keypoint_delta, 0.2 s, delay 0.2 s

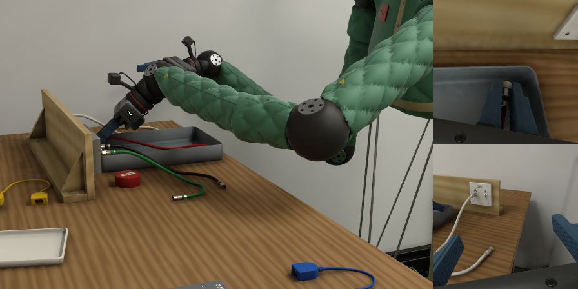R -188 318 1987, -80 7 -60, -59 -26 76, 110. L -284 411 1619, -73 68 -8, -11 0 99, 10. Camera 452, 0 25 97, 100 0 0

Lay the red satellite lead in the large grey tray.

R500500500500500500500500500 L498517502502502489500502509
